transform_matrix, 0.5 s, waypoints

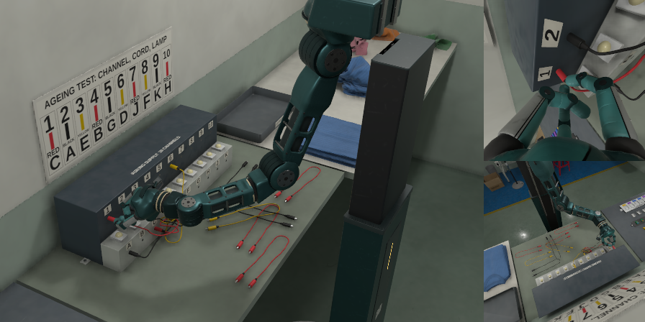R 516 325 936, 75 22 -62, -65 18 -74, 18, tips 0 29 105, 10 6 147, -10 6 147. Base. Camera -469 1339 2009, 42 -73 -53, -86 -52 3
matrix: 0.051 -0.655 0.754 0.516 -0.960 0.176 0.219 0.325 -0.276 -0.735 -0.619 0.936; gripper: 0.018; thumb: 0.000 0.029 0.105; index: 0.010 0.006 0.147; middle: -0.010 0.006 0.147
base: 0.000 0.000 0.000

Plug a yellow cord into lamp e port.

matrix: 0.051 -0.656 0.753 0.515 -0.960 0.176 0.218 0.324 -0.276 -0.734 -0.621 0.936; gripper: 0.027; thumb: 0.000 0.030 0.107; index: 0.016 0.009 0.151; middle: -0.015 0.009 0.151
